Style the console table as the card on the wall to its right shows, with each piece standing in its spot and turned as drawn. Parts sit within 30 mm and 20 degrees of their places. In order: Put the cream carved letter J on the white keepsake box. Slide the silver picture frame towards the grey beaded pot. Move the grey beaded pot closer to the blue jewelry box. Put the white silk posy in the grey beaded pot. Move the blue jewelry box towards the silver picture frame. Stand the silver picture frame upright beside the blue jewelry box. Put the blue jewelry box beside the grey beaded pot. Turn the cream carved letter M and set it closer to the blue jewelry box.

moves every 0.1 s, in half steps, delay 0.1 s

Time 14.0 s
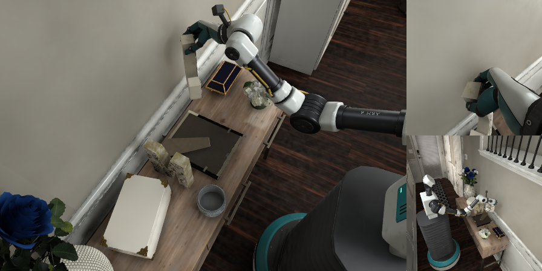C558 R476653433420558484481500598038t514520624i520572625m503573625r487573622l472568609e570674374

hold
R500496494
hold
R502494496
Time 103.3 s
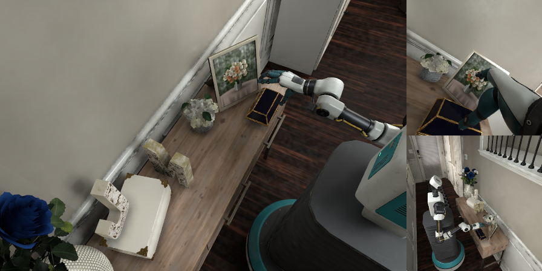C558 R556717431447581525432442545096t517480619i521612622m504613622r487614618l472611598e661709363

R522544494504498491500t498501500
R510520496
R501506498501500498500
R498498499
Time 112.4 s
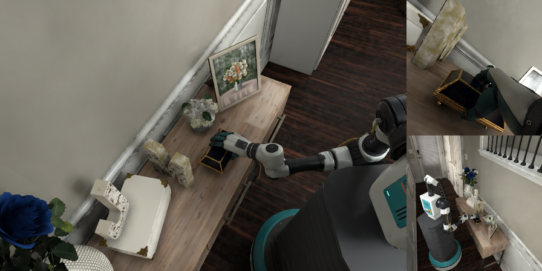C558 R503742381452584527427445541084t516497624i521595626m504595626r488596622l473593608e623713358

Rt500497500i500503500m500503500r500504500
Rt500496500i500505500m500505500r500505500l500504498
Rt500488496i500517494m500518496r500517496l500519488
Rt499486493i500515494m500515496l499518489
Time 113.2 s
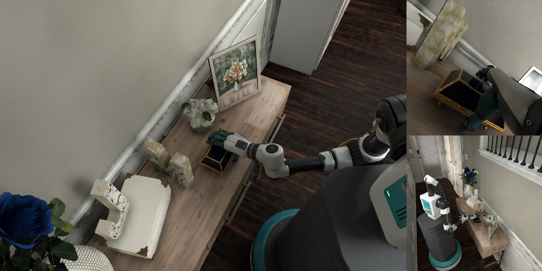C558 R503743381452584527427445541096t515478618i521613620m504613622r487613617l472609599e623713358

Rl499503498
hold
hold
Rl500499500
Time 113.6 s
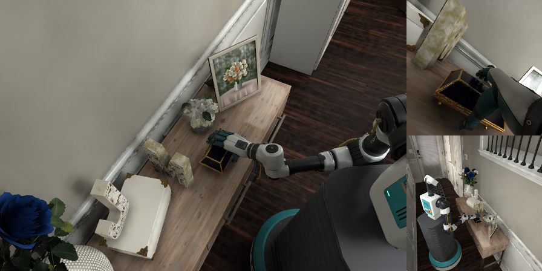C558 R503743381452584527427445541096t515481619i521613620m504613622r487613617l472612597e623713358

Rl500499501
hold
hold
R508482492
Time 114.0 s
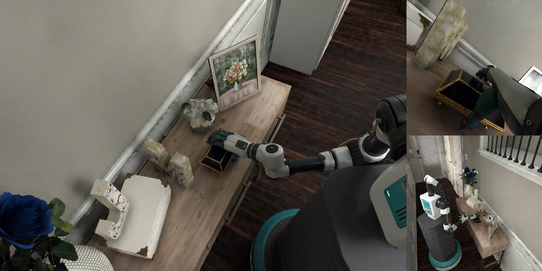C558 R503743381452584527427445541096t515481619i521613620m504613622r487613617l472611598e623713358

R519464486
R532442481
R533426477t500504502i500496503m500496502r500497502l500497502
R498414484494500504500t500508503i500497502m500497501
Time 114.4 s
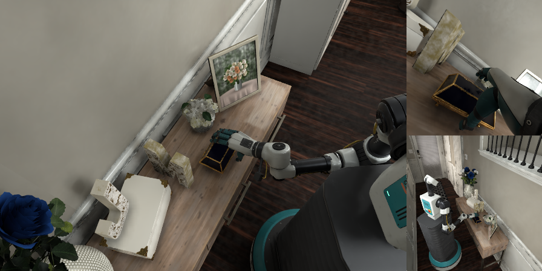C558 R508734378452584527427445541096t515481619i521613620m504613622r487613617l472611598e627712356

R450414496487498510500t500504502i500496502m500495502l500495504
R410420503481496509500t500503502i500495502m500496502r500496502
R387428507478496506500i500495502m500496502r500496502l500496503
R377436505475498503500t500502501i500496502m500496501
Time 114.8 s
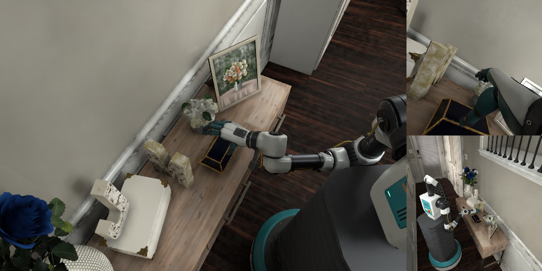C558 R496717377447583516429446545096t515486622i521608623m504608624r487609620l472604602e618714356

R379442504477500499500t500504502i500497502m500496501r500497501l500498501
R383446501479500493500t500504501m500496500r500496501
R390452499479500487500t500503501i500497501m500495500r500494500
R398458496482500481500t500505501i500496500
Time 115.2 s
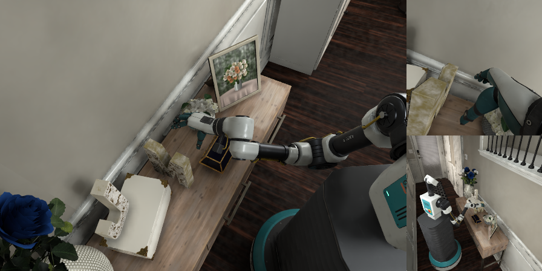C558 R469705378450586501427457553096t515489623i521603625m504603625r487604622l472602603e587712359

R405462493486500477500t500509503i500497501r500496500l500497502
R416466484488498471500t500504500i500500499m500498500l500501500
R425468473491494466500t500502500i500502499
R444472463496492464500r500499500l500498501
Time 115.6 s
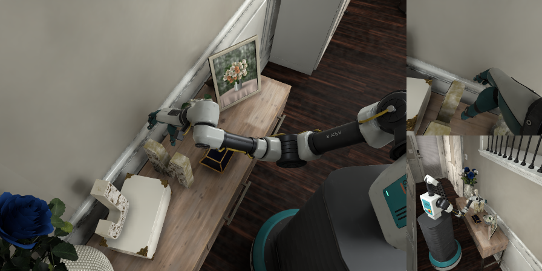C558 R450699376468594490420479556086t515497626i520597627m504599625r487600622l472601604e558699355

R466478462499492465500
R483484469502494475500
R491488479502494484500
R498492488501496492500t500508501m500497500
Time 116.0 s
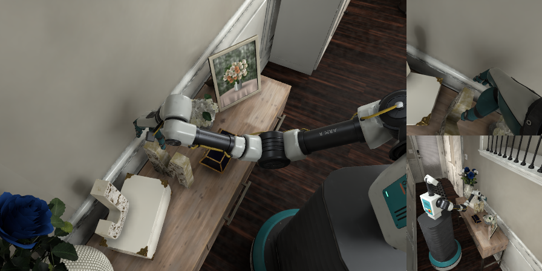C558 R443695369489599488414497552087t515496624i520595627m504599625r487599621l472598606e541683349

Rt500520502i500499501m500494501
Rt500499499i501504498m500500501
Rt500492499m500502500
Ri500503498
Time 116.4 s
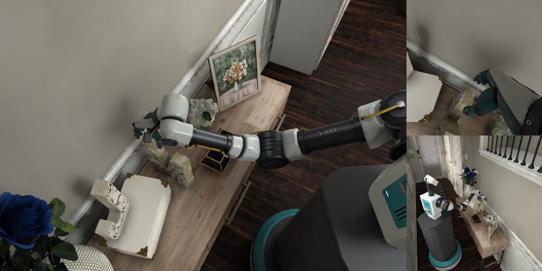C558 R443695368493599488413500550072t515508626i521595627m504595626r487599621l472598606e539680348

hold
R505496498
R506496496
hold
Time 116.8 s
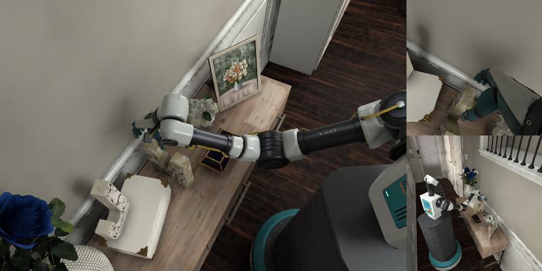C558 R443695368493599488413500550088t515495625i521598625m504598625r487599621l472598606e539681348

hold
hold
R502514496
R500534494
R499554491
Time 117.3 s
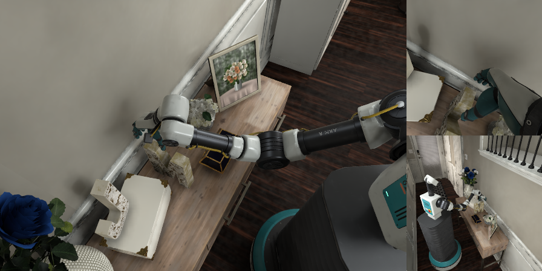C558 R443696367493599488414500550088t515495625i521598625m504598625r487599621l472598606e540681347

R498560490
R498556490
R499542493
R500522496
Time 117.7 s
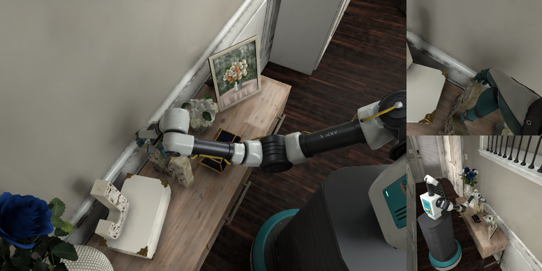C558 R442709366493599488413500550088t515495625i521598625m504598625r487599621l472598606e543685346

hold
hold
Rt500506500i500493500m500494500r500494500l500495502
Rt500512500i500487500m500488500r500488500l500489503
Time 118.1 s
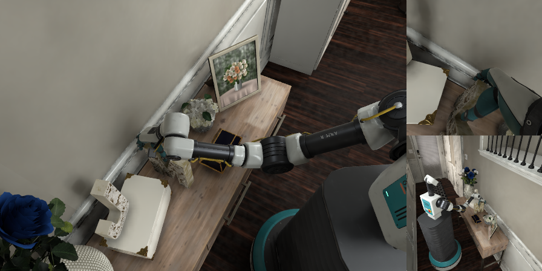C558 R442712366493599488414500550088t515495625i521598625m504598625r487599621l472598606e543686346

Ri500487500m500488500r500488500l500488503
Rt500510500i500487500m500488500r500488500l500488501
Rt500510500i500488500m500488500r500488500
Rt500498500i500488500m500488500r500488500
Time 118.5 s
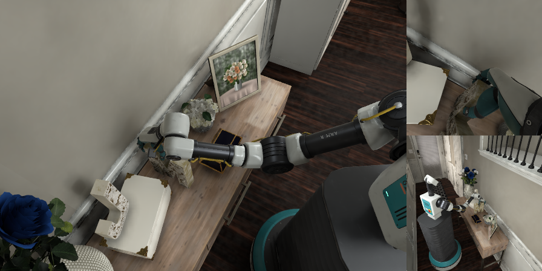C558 R442712366493599488414500550061t515507625i521582625m504583625r488584622l473580611e543686346

R503492499t500506500i500497500m500499500r500499500
R503476497t501525498i500492499m500499499r500499500
R503458497t502542492i500487497m500497498r500497499
R503446499t503543491i500482497m500492498r500496499
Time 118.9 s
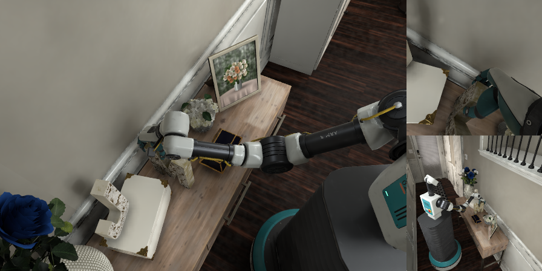C558 R442710366493599488413500550056t515509625i521580626m504581625r487580622l473579610e543685346

R503448499t503541489i500475495m500486497r501494499l499498500
R503462499i500473494m500484497l499495500
Rt502540489l500494500
R502488496499500497500t502541488
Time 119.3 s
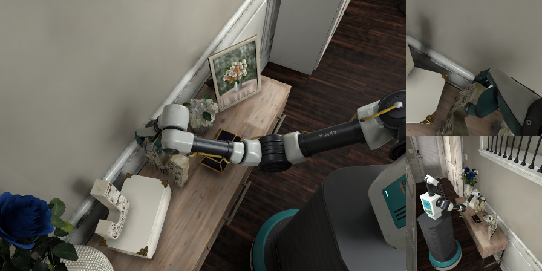C558 R442703366492599488414499550053t516512625i521579625m504580625r488579622l472576610e541683346

Rm500486497
hold
hold
R503482497499494497500
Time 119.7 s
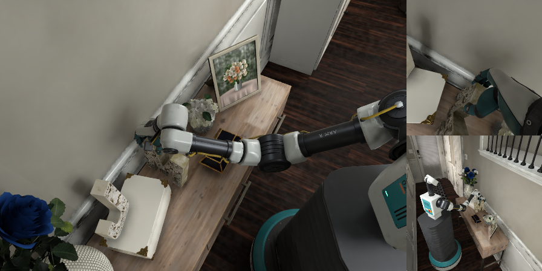C558 R442702366493599488414500550053t516511625i521579625m504579625r488579622l473573610e541683346

R504470495499486497500
R505456493499476497500
R506450490500468496500
R508446492500460496500
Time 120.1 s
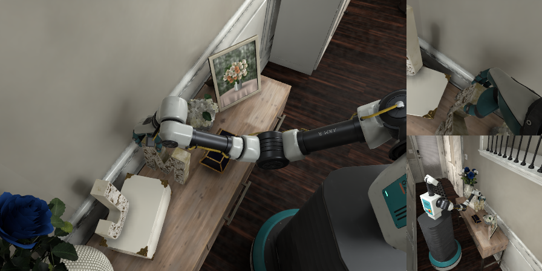C558 R442697365496599487408501538053t516511625i521579625m504579625r488579622l473573610e540681347

R509450493500456496500
R509458493500454496500
R512468492500454494500
R514476493500452494500
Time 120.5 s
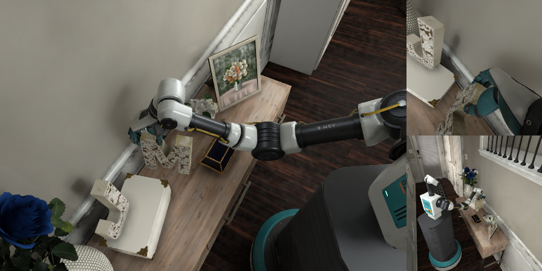C558 R444689363503599487400504506053t516511625i521579625m504579625r488579622l473573610e537676352

R513484495500452494500
R515492495500454494500
R518498494502454494500
R519504495502454496500
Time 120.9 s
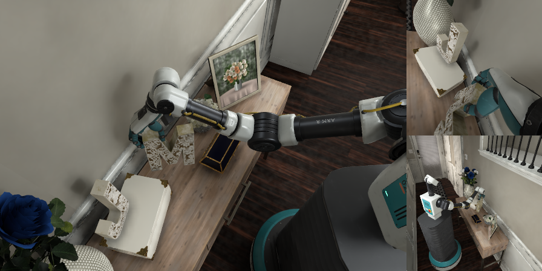C558 R447687363511599491405507471053t516511625i521579625m504579625r488579622l473573610e534670357

R519510495502454496500
R519514495504456495500
R522518494504454495500
R523520492503454497500
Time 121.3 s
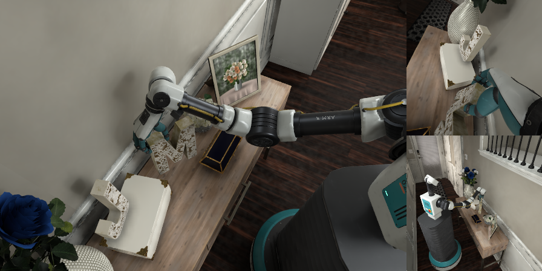C558 R451692362515599497421510440053t516511625i521579625m504579625r488579622l473573610e533667359

R525524491503454497500
R528526490505454498500
R526526489505454498500
R526526489505458498500
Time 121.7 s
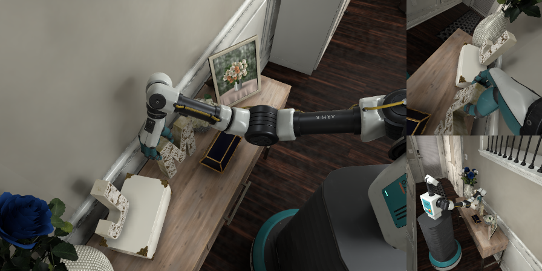C558 R455697361516599503443512419053t516511625i521579625m504579625r488579622l473573610e532665359

R524520490505464498500
R519514491505474498500
R514506493504482500500
hold
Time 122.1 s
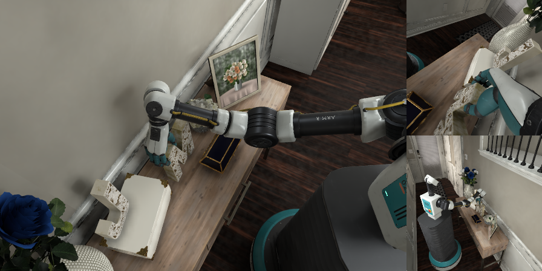C558 R459704360515598510468515406053t516512625i521579625m504579625r488579622l473573610e532664357

R507494499503498499500
R505492498
hold
R503494497504500502500
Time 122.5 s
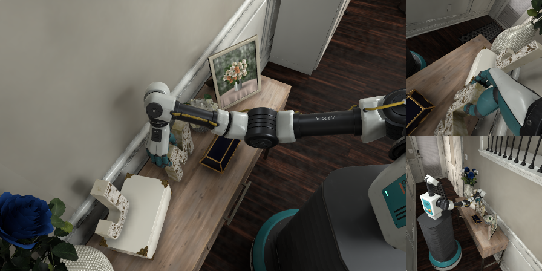C558 R460705360515598511471515406053t516512625i521579625m504579625r488579622l473573610e532665357

R503502499506500502500
R504512502506500502500
R504518502
R504520500501500503500t501532493i499481497m501489498r500496500
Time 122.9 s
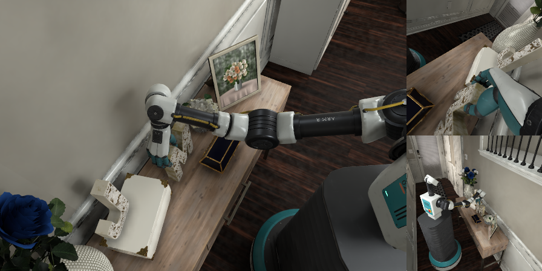C558 R460707360513598513470516406053t516512625i521579625m504579625r488579622l473573610e532666357

R505510498t500511499i500493499m500496499r500499500
R503500497t500499500i500501500m500501500r500501500l500501500
Rt500497500i500503500m500503500r500504500l500504500
R503500499t500496499i500505500m500505500r500506500l500506500
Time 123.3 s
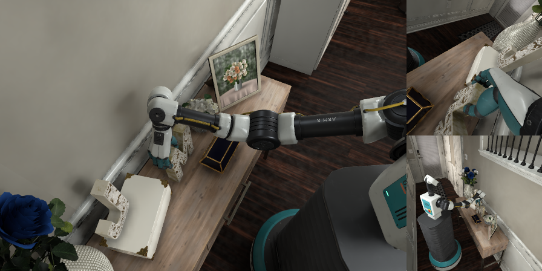C558 R460710360512598512470516406056t516509625i521580625m504580625r488579622l473573610e533668357

Rt499486499i500516500m500517500r500516500l500520498
Rt499483499i500518500m500518500r500516500l499522496
Rt499489500i500512500m500512500
Rt500497500l500507497
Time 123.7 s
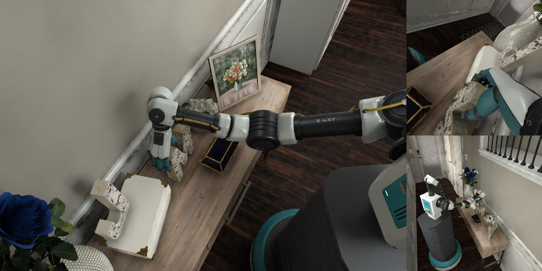C558 R460710360513598513470516406083t515497624i521595626m504595626r488594622l472592608e533668357

Rt500502500r500502500
Rt500502500
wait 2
R502482496
R499466493
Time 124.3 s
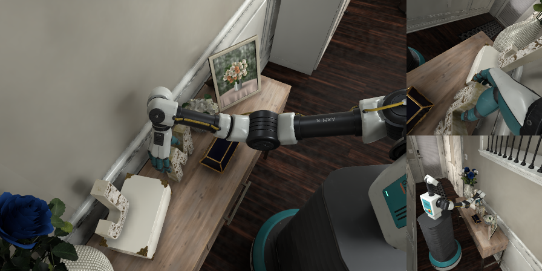C558 R460710360513598513470516406088t515495624i521598625m504598626r488599622l473599605e533668357

R495446491
R496432490
R496420490
R498414490
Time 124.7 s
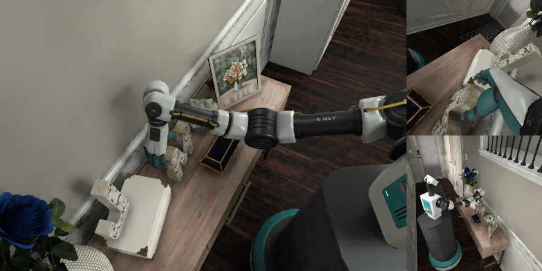C558 R458700359512598513470516406088t515495624i521598626m504598626r488599622l473599605e531663356

R500414496
R503422497
R503440497
R501458498
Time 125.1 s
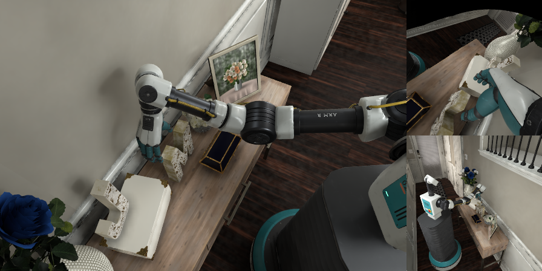C558 R457685358512598513470516406088t515495624i521598625m504598626r488599622l473599605e528655355

R501478498
hold
hold
hold
hold
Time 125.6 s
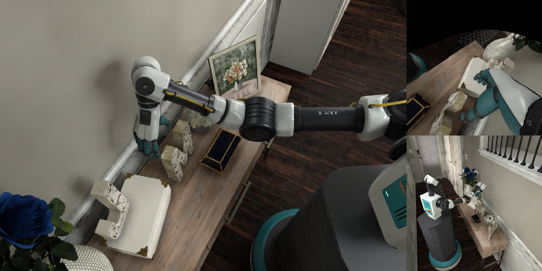C558 R457678358513598513470516406088t515495624i521598625m504598626r488599622l473599605e527651355

R505496498
hold
hold
hold
hold
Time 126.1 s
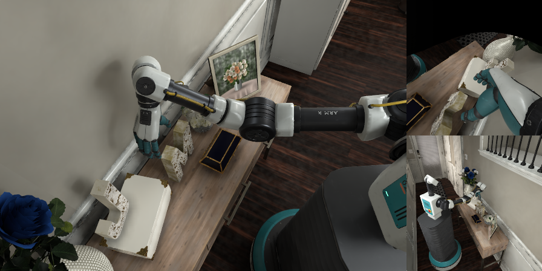C558 R457678358513598513470516406088t515495624i521598626m504598626r488599622l473599605e527651355

hold
hold
hold
hold
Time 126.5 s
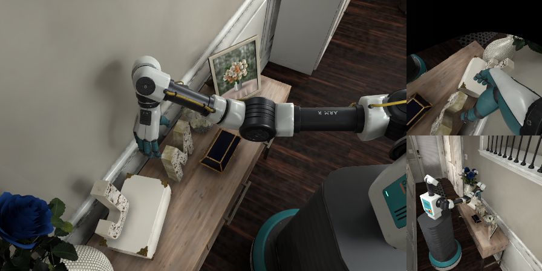C558 R457678358513598513470516406088t515495624i521598626m504598626r488599622l473599605e527651355

hold
hold
hold
hold
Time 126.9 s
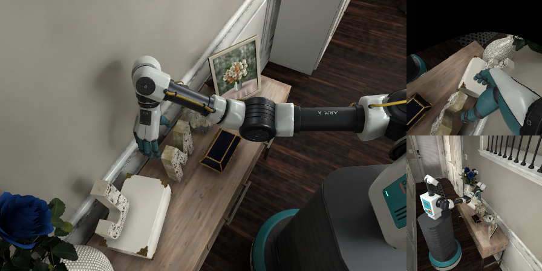C558 R457678358513598513470516406088t515495624i521598626m504598626r488599622l473599605e527651355

done
